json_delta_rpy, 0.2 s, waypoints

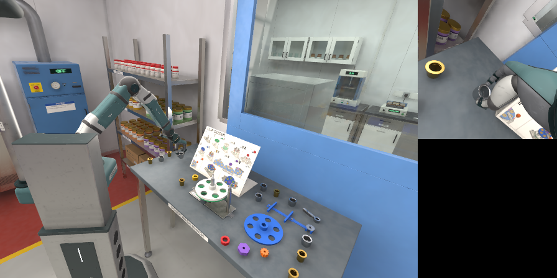R 451 -423 63, 0 0 -100, 66 -75 0, 19, tips 15 22 124, 15 69 125, 6 43 70. Base. Camera -800 -455 729, 91 -12 -40, -11 -99 5

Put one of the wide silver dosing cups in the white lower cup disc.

{"arm": {"position": {"x": -40.3, "y": -21.9, "z": 31.0}, "rotation": {"roll": 0.0, "pitch": 0.0, "yaw": -4.4}, "grip": 0.04, "thumb": {"thumb_x": 0.8, "thumb_y": 10.6, "thumb_z": -1.9}, "index": {"index_x": 1.2, "index_y": -9.8, "index_z": -2.2}, "middle": {"middle_x": 0.1, "middle_y": -0.1, "middle_z": -3.0}}, "base": {"forward": 0.1, "left": 0.0, "turn_left": 0.0}}
